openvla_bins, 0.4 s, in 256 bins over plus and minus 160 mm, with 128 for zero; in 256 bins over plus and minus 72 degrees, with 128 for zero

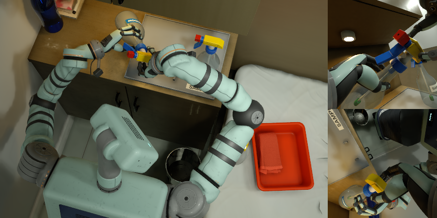R -54 -159 1237, -33 -62 71, -37 78 51, 44, tips 13 11 105, 18 68 105, 3 68 105. L -89 -214 1304, 83 8 55, -37 82 43, 29, tips 7 -21 104, 20 -60 105, 2 -66 105. Base. Camera 2150, 0 -34 -94

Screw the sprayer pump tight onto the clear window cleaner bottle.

128 128 128 128 128 128 19 129 150 125 128 115 126 128 115 124 128 128 128 128 128 128 46 128 128 128 128 128 128 128 128 128 128 128 128
